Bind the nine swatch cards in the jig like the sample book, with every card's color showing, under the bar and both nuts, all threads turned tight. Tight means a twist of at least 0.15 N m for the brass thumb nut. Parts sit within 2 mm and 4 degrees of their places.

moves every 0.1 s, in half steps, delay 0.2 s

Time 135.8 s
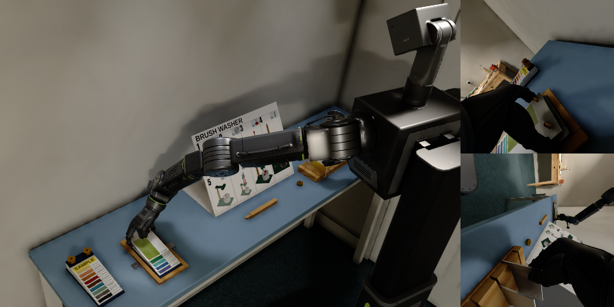C535 R616767627451571551428500431000t512531605i520543606m506544606r491533555l482533550e713697600 L450778524505600497574499567074t512503604i519416604m506417606r492464547l482465543e508681506

Rt501512496i499495498m500496498
Rt501511497r500500498l501500498
Rt501510497r500500498
Lt502491501m499501500
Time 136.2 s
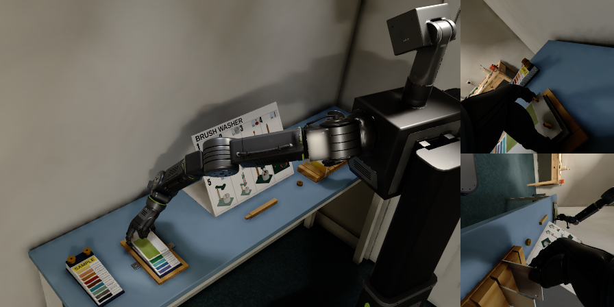C535 R615767627451571551428500431000t512533604i520543606m505544605r491533553l482533548e713697600 L450778524505600497574499567075t512503604i519416604m506417606r492464547l482465543e508682506

Ri498494498r500500498l500500498
hold
hold
R502494501r500501498l500501498 Lt500495501i500504501
R502484501 Lt499500500i501500500m501500500
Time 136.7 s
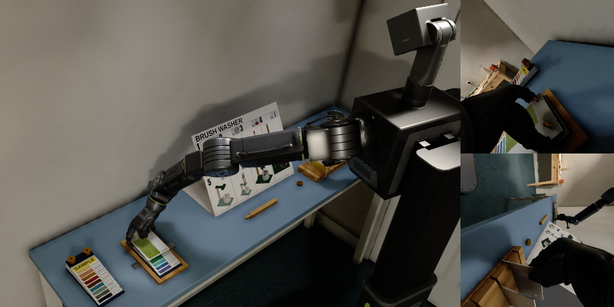C535 R615767627451571551428500431000t512533605i520543606m505544605r492533550l482533545e713697600 L450778524505600497574499567075t514503604i519416604m505417606r492464547l482465543e508682506

R502464501 Lt500501500i500499500m500499500
R501442498 L501498498t500501500i500498500m500498500
R503414500499500502500r500501499l500501499 Lt500502500i499498500m500497500
R501392498 Lt500502500i500498500m500497500
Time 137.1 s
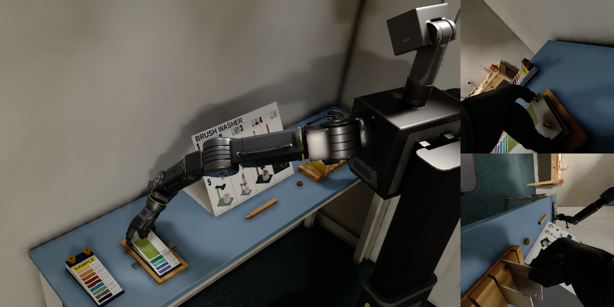C535 R615765627451571551428500431000t512533605i520543606m505544605r492534548l482534544e713696600 L450778524505600497574499567077t513505604i520414604m506416606r492464547l482465543e508682506

R498374496496496505500 Lt500506499i500496499m500496500r500502502l500500501
R496368492494492508500 L503496500t500505499i500498500r500501503l501502503
R489370484490484517500 L503484500t500503499i500499500r500502505l500502505
R482378477485474526500r500501499 L503470500i500501501r500501503l500501503
